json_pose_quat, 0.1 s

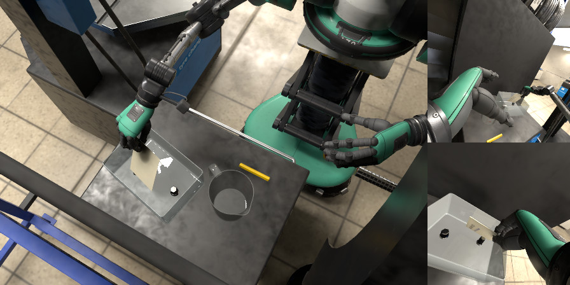R 600 -379 898, 21 1 -98, 95 -25 20, 0, tips 17 43 124, 22 53 125, 2 53 125, -12 44 119, -27 51 109. L 418 68 1097, 8 -92 -39, -93 7 -36, 96, tips 15 12 123, 21 -106 124, 4 -106 125, -13 -107 122, -28 -104 102. Camera 830 8 1826, -33 -21 -92, -48 88 -3
{"right": {"position": [0.600, -0.379, 0.898], "rotation": [0.061, 0.786, 0.609, 0.089], "gripper": 0.000, "thumb": [0.017, 0.043, 0.124], "index": [0.022, 0.053, 0.125], "middle": [0.002, 0.053, 0.125], "ring": [-0.012, 0.044, 0.119], "little": [-0.027, 0.051, 0.109]}, "left": {"position": [0.418, 0.068, 1.097], "rotation": [0.284, 0.490, -0.673, 0.475], "gripper": 0.096, "thumb": [0.015, 0.012, 0.123], "index": [0.021, -0.106, 0.124], "middle": [0.004, -0.106, 0.125], "ring": [-0.013, -0.107, 0.122], "little": [-0.028, -0.104, 0.102]}}

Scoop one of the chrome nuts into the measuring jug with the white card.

{"right": {"position": [0.604, -0.379, 0.894], "rotation": [0.069, 0.785, 0.608, 0.099], "thumb": [0.018, 0.079, 0.103], "index": [0.018, 0.030, 0.113], "middle": [0.004, 0.042, 0.120], "ring": [-0.012, 0.045, 0.119]}, "left": {"position": [0.418, 0.067, 1.097]}}
